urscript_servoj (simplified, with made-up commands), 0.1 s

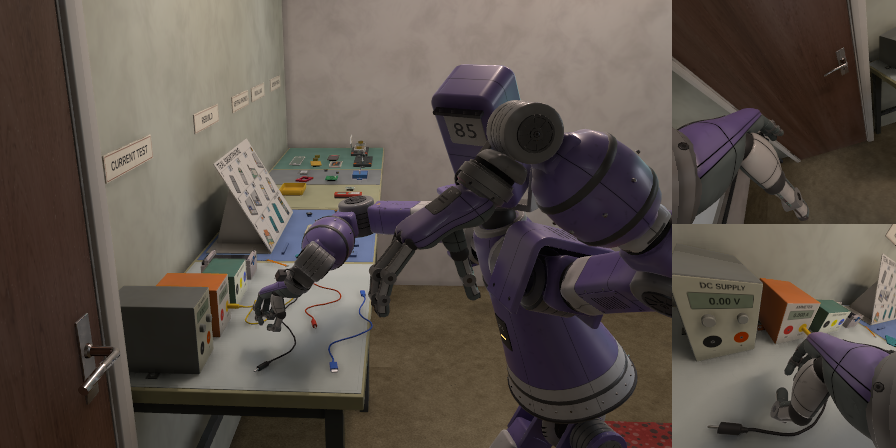R joints 101 54 -88 117 -138 97 -49, 523 -243 988, 27 13 -95, 46 -89 1, 12, tips 17 27 107, 17 66 108, 6 43 74, -10 41 66. L joints 39 112 23 88 111 -92 7, 367 455 1353, 0 0 -100, -100 0 0, 96, tips 15 12 123, 21 -106 124, 4 -106 125, -13 -107 122. Torso joints 463. Base. Camera 599 1145 1667, -17 -94 -29, -98 18 -2
right: servoj([1.7669, 0.9379, -1.5428, 2.0502, -2.4171, 1.6977, -0.8555])
right: rq_move(223)
right: set_thumb([0.017, 0.027, 0.107])
right: set_index([0.017, 0.066, 0.108])
right: set_middle([0.006, 0.043, 0.074])
right: set_ring([-0.010, 0.041, 0.066])
left: servoj([0.6749, 1.9544, 0.4043, 1.5402, 1.9293, -1.6016, 0.1192])
left: rq_move(0)
left: set_thumb([0.015, 0.012, 0.123])
left: set_index([0.021, -0.106, 0.124])
left: set_middle([0.004, -0.106, 0.125])
left: set_ring([-0.013, -0.107, 0.122])
set_torso([0.463])
set_base([0.000, 0.000, 0.0000])

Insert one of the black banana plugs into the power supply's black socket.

right: servoj([1.7404, 0.9226, -1.5658, 2.0903, -2.4597, 1.6228, -0.9089])
right: set_thumb([0.018, 0.027, 0.107])
set_base([0.000, 0.000, 0.0004])
